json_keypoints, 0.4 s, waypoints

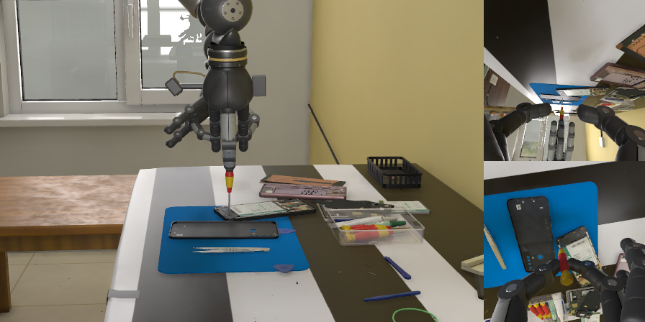R 352 40 806, 2 9 -100, 3 100 9, 6, tips 0 -13 144, 23 78 145, 0 10 146, -23 78 145. L 348 270 788, 0 -71 -71, 100 0 0, 29, tips 0 24 129, 23 -102 129, 0 -23 131, -23 -103 129. Base. Camera 321 -1054 1051, 4 97 -22, 100 -4 0
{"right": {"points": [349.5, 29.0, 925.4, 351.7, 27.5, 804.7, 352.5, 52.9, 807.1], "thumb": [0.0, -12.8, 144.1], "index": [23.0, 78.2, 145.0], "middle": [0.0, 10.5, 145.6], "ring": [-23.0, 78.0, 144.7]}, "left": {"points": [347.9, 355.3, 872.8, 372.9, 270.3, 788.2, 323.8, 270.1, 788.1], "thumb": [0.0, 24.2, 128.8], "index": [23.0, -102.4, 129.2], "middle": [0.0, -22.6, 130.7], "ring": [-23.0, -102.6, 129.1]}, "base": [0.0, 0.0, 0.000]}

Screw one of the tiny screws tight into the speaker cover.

{"right": {"points": [360.0, 35.5, 926.0, 359.1, 36.7, 805.6, 343.6, 49.1, 807.5], "thumb": [0.0, 6.0, 134.7], "index": [23.0, 77.9, 145.1], "middle": [0.0, -17.9, 129.3], "ring": [-23.0, 78.3, 144.6]}, "left": {"points": [347.8, 355.0, 872.9, 372.7, 270.2, 788.1, 323.6, 270.0, 788.0], "thumb": [0.0, 24.1, 128.8], "index": [23.0, -101.6, 130.0], "middle": [0.0, -22.7, 130.7], "ring": [-23.0, -102.6, 129.2]}}
